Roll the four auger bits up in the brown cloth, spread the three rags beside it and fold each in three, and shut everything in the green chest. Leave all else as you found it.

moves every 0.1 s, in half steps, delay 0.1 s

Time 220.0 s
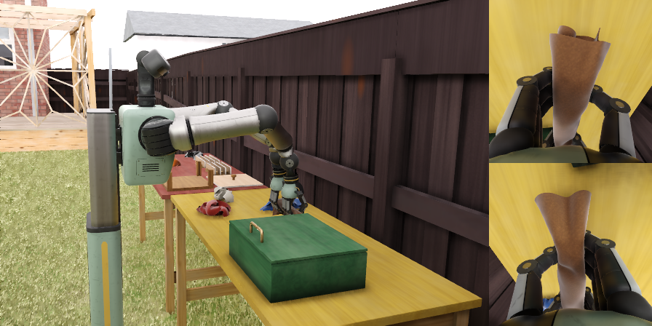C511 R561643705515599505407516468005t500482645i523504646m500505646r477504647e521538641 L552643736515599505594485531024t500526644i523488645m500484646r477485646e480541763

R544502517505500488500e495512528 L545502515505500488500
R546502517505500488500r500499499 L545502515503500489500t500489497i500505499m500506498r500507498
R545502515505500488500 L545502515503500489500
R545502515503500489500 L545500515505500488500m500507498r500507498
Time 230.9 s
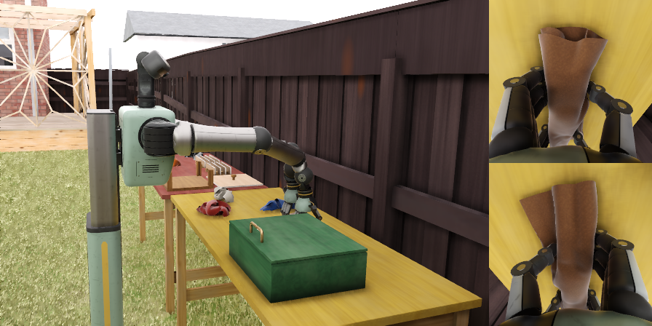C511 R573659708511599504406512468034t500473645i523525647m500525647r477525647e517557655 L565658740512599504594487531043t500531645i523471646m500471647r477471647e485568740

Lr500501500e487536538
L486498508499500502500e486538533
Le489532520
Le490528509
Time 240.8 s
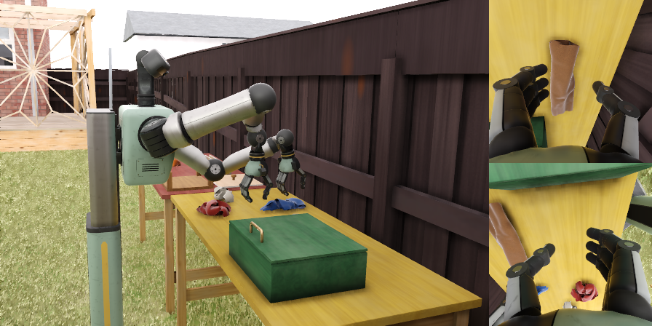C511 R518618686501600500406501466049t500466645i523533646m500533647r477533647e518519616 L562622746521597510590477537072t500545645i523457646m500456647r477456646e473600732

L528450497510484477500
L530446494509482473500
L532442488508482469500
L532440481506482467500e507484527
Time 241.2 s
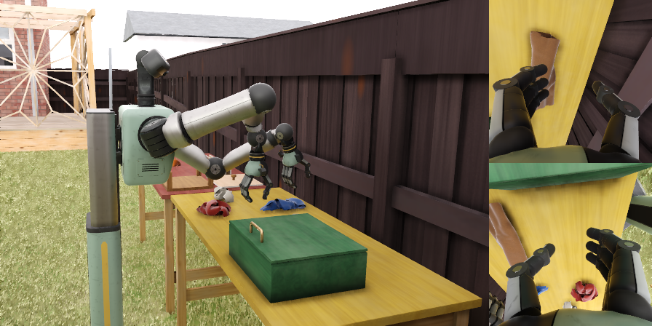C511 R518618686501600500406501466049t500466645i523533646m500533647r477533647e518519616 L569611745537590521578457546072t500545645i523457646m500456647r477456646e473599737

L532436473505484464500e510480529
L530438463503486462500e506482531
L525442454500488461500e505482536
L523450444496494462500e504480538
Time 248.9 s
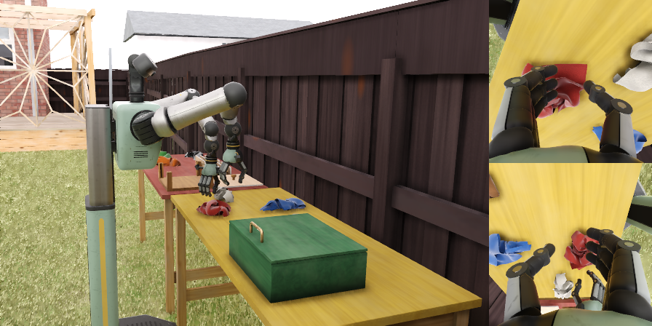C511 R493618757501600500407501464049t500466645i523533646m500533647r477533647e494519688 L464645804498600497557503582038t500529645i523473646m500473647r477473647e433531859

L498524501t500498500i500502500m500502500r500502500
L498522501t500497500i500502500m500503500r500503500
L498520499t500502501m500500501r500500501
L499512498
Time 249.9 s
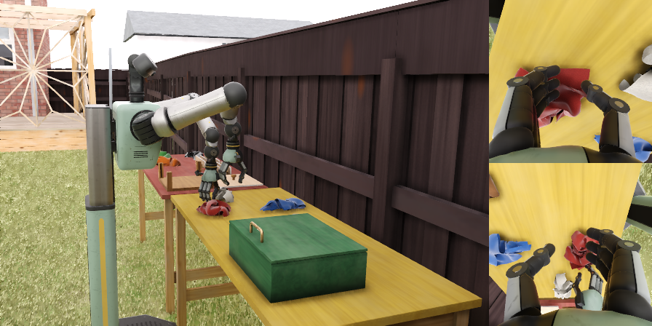C511 R493618757501600500407501464049t500466645i523533646m500533647r477533647e494519688 L464651804498600497557503582034t500526645i523475646m500475647r477475647e435536858

L498520501e503530503
L498522501e502532506
L498522501
L498518499
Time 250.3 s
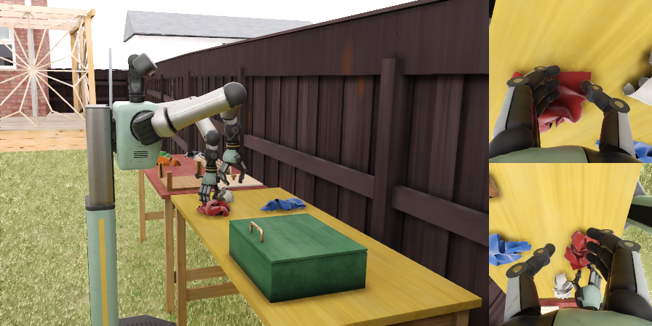C511 R493618757501600500407501464049t500466645i523533646m500533647r477533647e494519688 L464656805498600497558504581034t500526645i523475646m500475647r477475647e435541859

L498512499
hold
hold
hold
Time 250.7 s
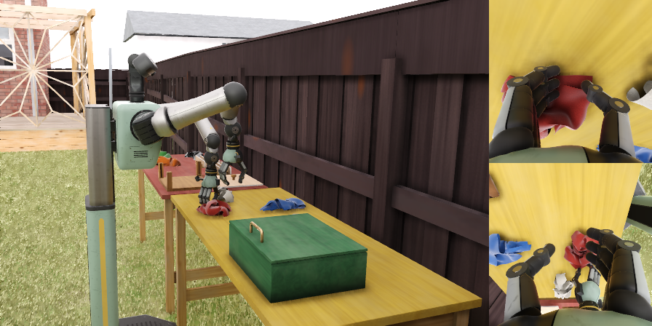C511 R493618757501600500407501464049t500466645i523533646m500533647r477533647e494519688 L464658805498600497558503581034t500526645i523475646m500475647r477475647e435543859

hold
L498500499
L498502499
L498504499
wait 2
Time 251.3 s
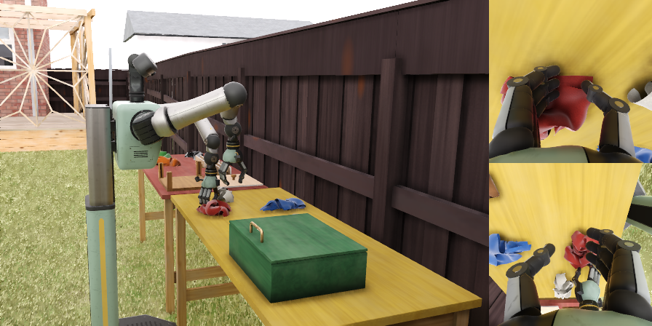C511 R493618757501600500407501464049t500466645i523533646m500533647r477533647e494519688 L464659805498600497558503581034t500526645i523475646m500475647r477475647e436543859

Lr500500499
Lt500497500i500502501m500503500r500504500
L498502499t500495500i500504500m500505500r500506500
L497502497i500505500m500505500r500505500
Lt500495500i500506500m500505500r500506500
L497502497t500495500i500505500m500506500r500506500
L497502497t500495500i500505500
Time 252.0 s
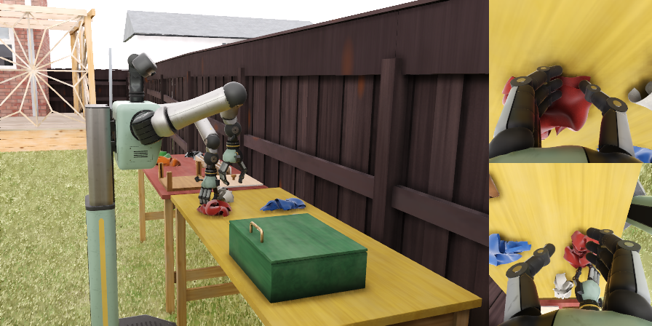C511 R493618757501600500407501464049t500466645i523533646m500533647r477533647e494519688 L464659804498600497558503581024t500522645i523481647m500481647r477481647e436543859

L495502497t500495500i500505500m500506500r500506500
L495502497t500495500i500505500m500506500r500505500
L495502497t500495500i500505500m500506500r500505500
Lt500495500i500505500m500506500r500505500
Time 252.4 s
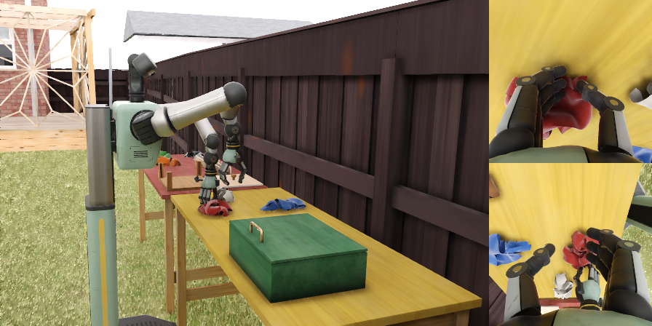C511 R493618757501600500407501464049t500466645i523533646m500533647r477533647e494519688 L463659804498600497558503581012t500517645i523486647m500487647r477486647e436543859

L497502497t500495500i500505500m500506500r500505500
L497504497t500495500i500505500m500506500r500505500
L495502497t500495500i500506500m500506500r500505500
L495502497t500495500i500506500m500506500r500505500
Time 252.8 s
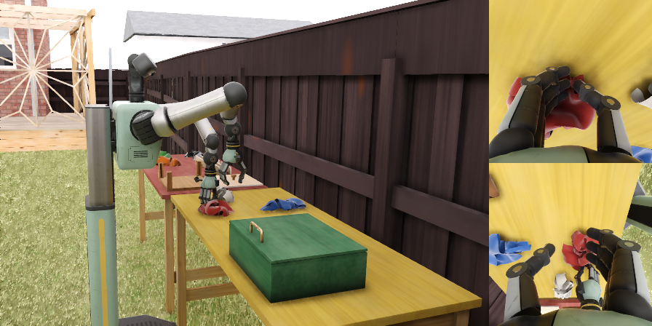C511 R493618757501600500407501464049t500466645i523533646m500533647r477533647e494519688 L463659803498600497558503581002t500512645i523492647m500493647r477491647e436543859

Lt500494500i500506500m500506499r500505500
Lt500498499i500505500m500503499r500506500
Lr500506500
Lt500493497i500502499m500506498r500502499
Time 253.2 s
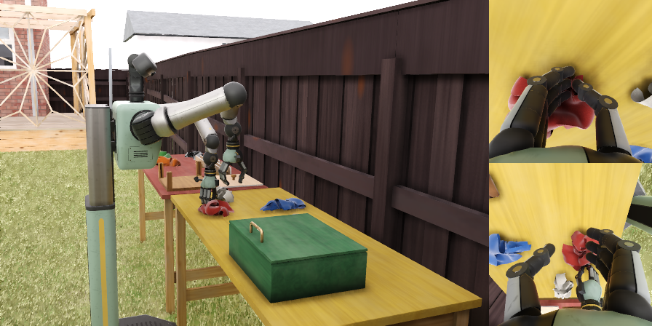C511 R493618757501600500407501464049t500466645i523533646m500533647r477533647e494519688 L463659803498600497558503581000t500512646i523498647m500494648r477496647e436543859

Lt500490496i500503498m500508497r500502498
L498502499t500488496i500503498m500508497r500502498
hold
hold
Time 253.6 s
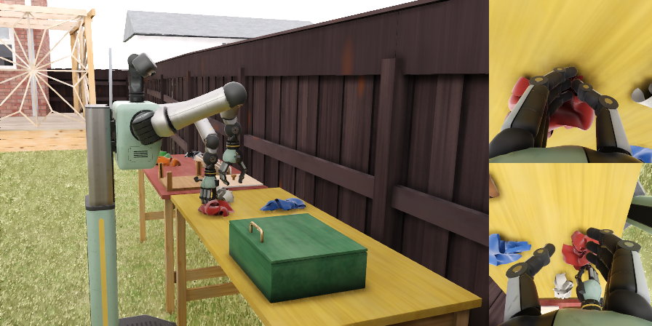C511 R493618757501600500407501464049t500466645i523533646m500533647r477533647e494519688 L463659803498600497558503581000t500510646i523502645m500494648r477499645e436543859

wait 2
L498494499
L498490499
L499486498
L499484496
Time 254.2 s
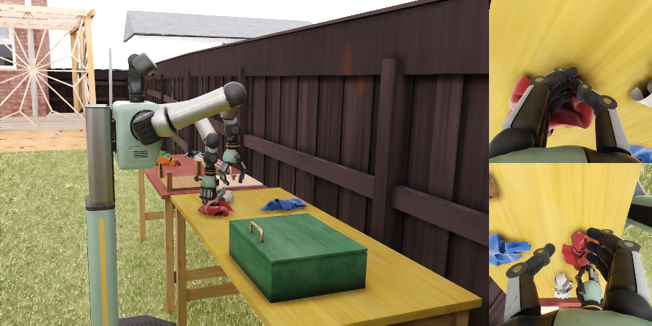C511 R493618757501600500407501464049t500466645i523533646m500533647r477533647e494519688 L463658803498600497558503581000t500509646i523502645m500493648r477499645e436542859

L499482498
L499482498
L499484498
L499484498
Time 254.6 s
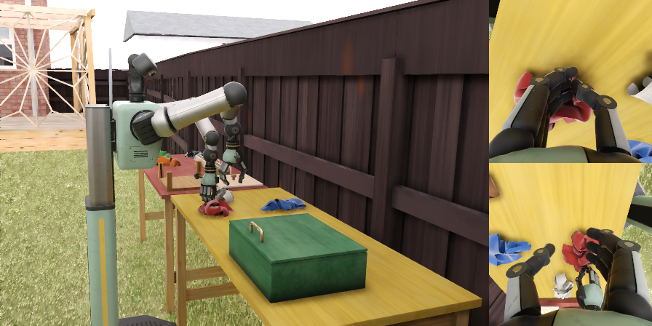C511 R493618757501600500407501464049t500466645i523533646m500533647r477533647e494519688 L463654803498600497558503581000t500509646i523502645m500493648r477499645e435540859

L499482498
L501480498
L501476498
L503472495502502499500
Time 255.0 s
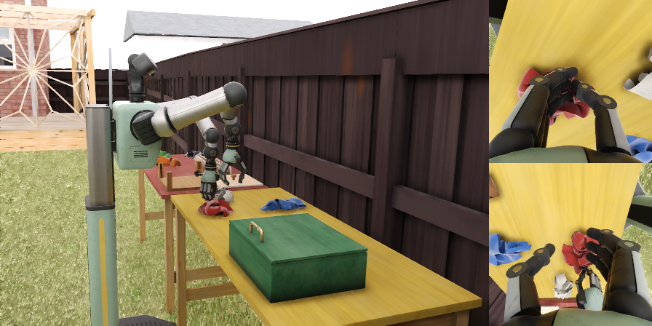C511 R493618757501600500407501464049t500466645i523533646m500533647r477533647e494519688 L464650802498600497558503581000t500509646i523502645m500493648r477499645e434538859

L505470495502504499500
L505470495502504499500
L503468495502504499500
L503468495500504500500
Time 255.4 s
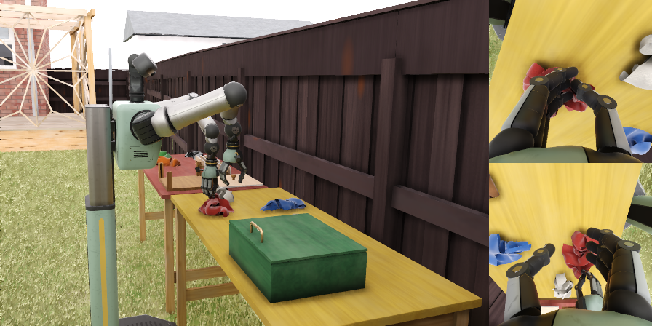C511 R493618757501600500407501464049t500466645i523533646m500533647r477533647e494519688 L465644802499600498560502580000t500509646i523502645m500493648r477499645e434533858

L505468495500504500500e500476492
L505468495502504499500
L505468495
L505470495502502499500
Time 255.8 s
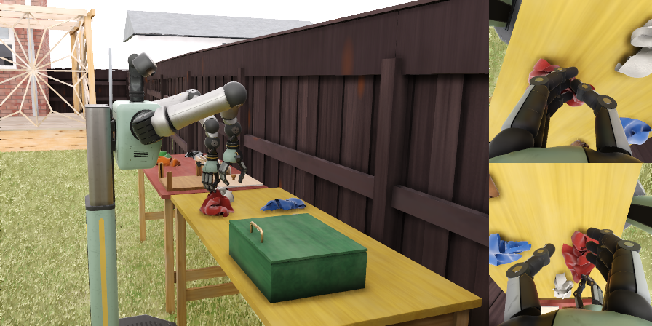C511 R493618757501600500407501464049t500466645i523533646m500533647r477533647e494519688 L466637801499600499562501578000t500509646i523502645m500493648r477499645e434528857

L503468495502504499500
L503466497
L502462499500504500500
L502460501499506498500
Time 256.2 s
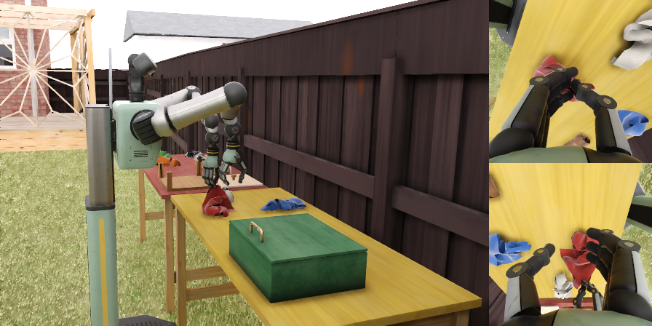C511 R493618757501600500407501464049t500466645i523533646m500533647r477533647e494519688 L467630800499600500564500577000t500509646i523502645m500493648r477499645e433524856

L501458502500508500500
L501458502500508500500
L501456504500506500500m500510496e484472500
L499456504500506500500t500491496e483472498
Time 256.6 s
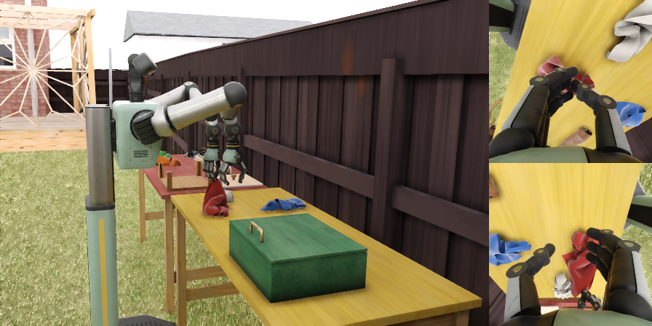C511 R493618757501600500407501464049t500466645i523533646m500533647r477533647e494519688 L468621801500600500568500573000t500509646i523502645m500493648r477500645e429518857

L501456502500506500500e485474498
L501456502500506500500
L501456504500506500500
L501456504500506500500
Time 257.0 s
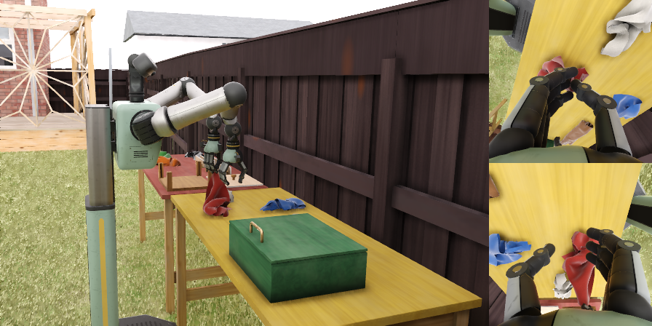C511 R493618757501600500407501464049t500466645i523533646m500533647r477533647e494519688 L468612802500600500572500570000t500509646i523502645m500493648r477500645e425513857

L501456504500508500500
L501456504500508500500
L501456504500506500500e482466488
L499460502501506502500e481458482
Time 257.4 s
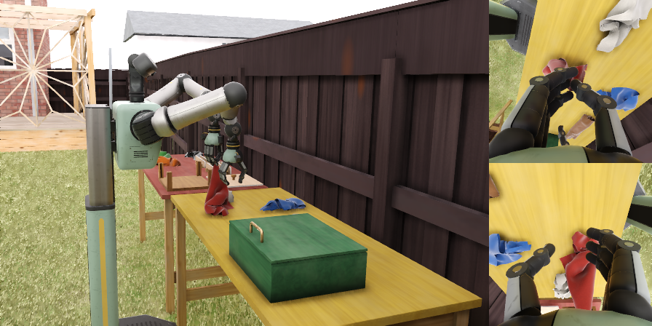C511 R493618757501600500407501464049t500466645i523533646m500533647r477533647e494519688 L469603803500600500575500566000t500508645i523502645m500493649r477500645e421507856

L498474501e488472487
hold
hold
hold
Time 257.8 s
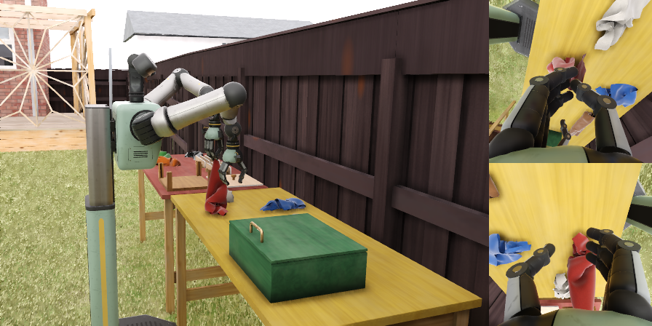C511 R493618757501600500407501464049t500466645i523533646m500533647r477533647e494519688 L469598803499600500577501564000t500508645i523502645m500493649r477500645e419504855

hold
L498498499
hold
hold
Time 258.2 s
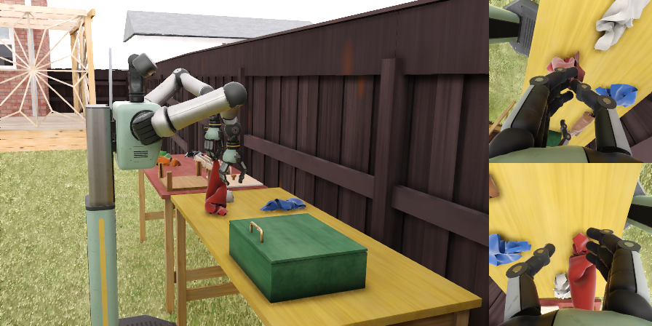C511 R493618757501600500407501464049t500466645i523533646m500533647r477533647e494519688 L469598803499600500577501564000t500508645i523502645m500493649r477500645e419503855

hold
hold
hold
hold
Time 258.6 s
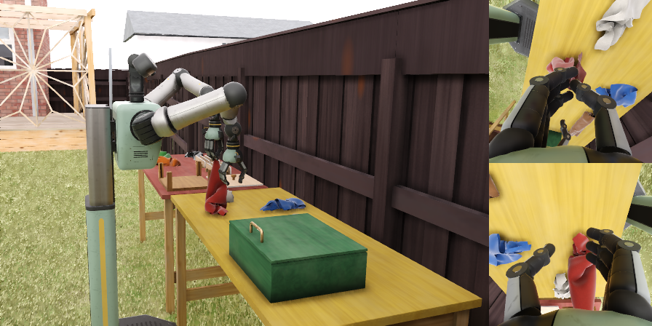C511 R493618757501600500407501464049t500466645i523533646m500533647r477533647e494519688 L469598803499600500577501564000t500508645i523502645m500492649r477500645e419503855

L498498499
hold
hold
hold
